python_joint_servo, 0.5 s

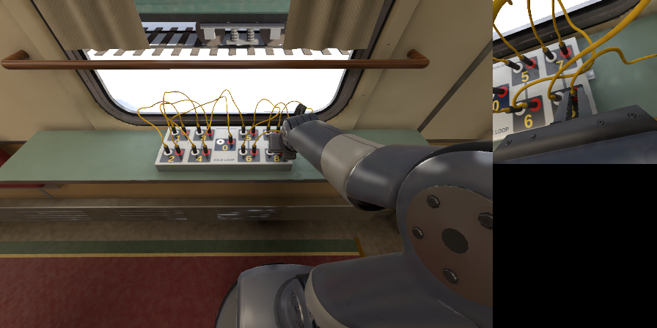R joints -7 5 112 -8 29 13, 473 37 61, 58 0 -82, 1 -100 0, 13. Torso joints 300. Base. Head 0 50. Camera 16 153 521, 65 0 -76, 0 -100 0
arm.servo_j([-0.125, 0.081, 1.953, -0.142, 0.500, 0.219])
arm.gripper.move(0.013)
torso.move(0.300)
base.move(0.000, 0.000, 0.000)
head.move(0.000, 0.865)

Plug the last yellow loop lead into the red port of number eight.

arm.servo_j([-0.122, 0.093, 1.954, -0.135, 0.504, 0.212])
arm.gripper.move(0.000)
torso.move(0.298)
